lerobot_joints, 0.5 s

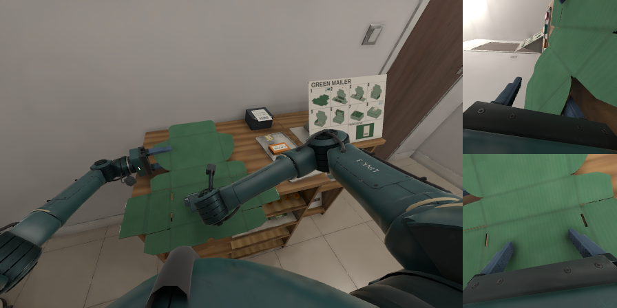R joints 73 20 -107 114 -157 86 -75, 445 -26 19, 68 1 -73, 1 -100 0, 110. L joints 53 25 -58 44 149 -66 156, 610 88 78, 18 -98 -7, 16 10 -98, 71. Torso joints 364. Base. Head -15 42. Camera 109 -21 499, 72 -19 -67, -26 -97 0
{"right_j1.pos": 73.0, "right_j2.pos": 20.2, "right_j3.pos": -106.6, "right_j4.pos": 114.3, "right_j5.pos": -156.8, "right_j6.pos": 86.1, "right_j7.pos": -74.9, "right_grip.pos": 100, "left_j1.pos": 53.5, "left_j2.pos": 24.8, "left_j3.pos": -57.8, "left_j4.pos": 43.7, "left_j5.pos": 148.5, "left_j6.pos": -65.7, "left_j7.pos": 156.3, "left_grip.pos": 65, "t1.pos": 364.1, "forward.pos": 0.0, "left.pos": 0.0, "turn_left.pos": 0.0, "pan.pos": -15.0, "tilt.pos": 42.0}

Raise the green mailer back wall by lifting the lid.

{"right_j1.pos": 72.3, "right_j2.pos": 20.3, "right_j3.pos": -107.1, "right_j4.pos": 113.7, "right_j5.pos": -156.8, "right_j6.pos": 85.0, "right_j7.pos": -74.6, "right_grip.pos": 100, "left_j1.pos": 48.0, "left_j2.pos": 24.6, "left_j3.pos": -46.8, "left_j4.pos": 47.3, "left_j5.pos": 141.5, "left_j6.pos": -71.3, "left_j7.pos": 131.7, "left_grip.pos": 35, "t1.pos": 364.1, "forward.pos": 0.0, "left.pos": 0.1, "turn_left.pos": 0.0, "pan.pos": -15.0, "tilt.pos": 42.1}
